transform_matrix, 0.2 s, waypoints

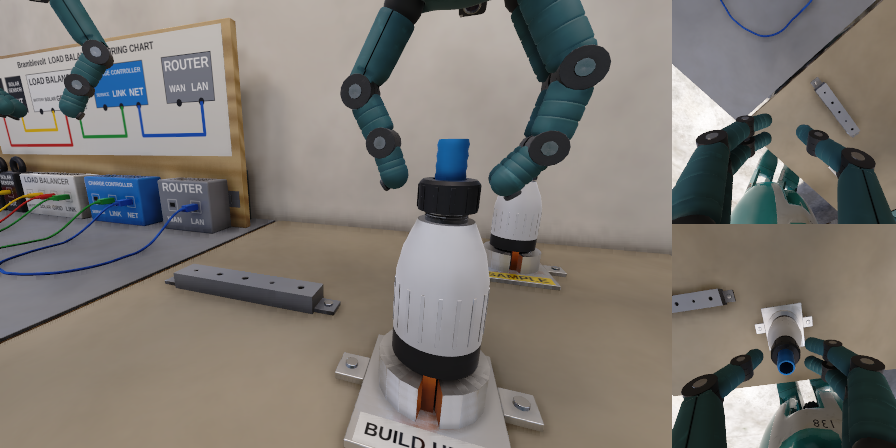R 379 -39 1007, 0 -1 -100, -32 -95 1, 45, tips 0 -32 145, 12 31 146, -12 30 146. L 450 299 1060, -1 -1 -100, 54 -84 1, 26, tips 0 22 145, 12 -21 147, -12 -21 147. Base. Head 6 14. Camera 196 9 1017, 96 9 -25, 10 -100 0
right matrix: 0.947 -0.321 0.000 0.379 -0.321 -0.947 -0.012 -0.039 0.004 0.012 -1.000 1.007; gripper: 0.045; thumb: 0.000 -0.032 0.145; index: 0.012 0.031 0.146; middle: -0.012 0.030 0.146
left matrix: 0.844 0.537 -0.005 0.450 0.537 -0.844 -0.012 0.299 -0.011 0.007 -1.000 1.060; gripper: 0.026; thumb: 0.000 0.022 0.145; index: 0.012 -0.021 0.147; middle: -0.012 -0.021 0.147
base: 0.000 0.000 0.000
head: 0.097 0.250

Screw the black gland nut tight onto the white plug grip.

right matrix: 0.947 -0.320 0.007 0.379 -0.320 -0.947 -0.014 -0.040 0.011 0.011 -1.000 1.007; gripper: 0.036; thumb: 0.000 -0.028 0.145; index: 0.012 0.027 0.146; middle: -0.012 0.025 0.146
left matrix: 0.846 0.533 -0.007 0.450 0.533 -0.846 0.001 0.299 -0.006 -0.005 -1.000 1.059; gripper: 0.027; middle: -0.012 -0.022 0.147
head: 0.109 0.251
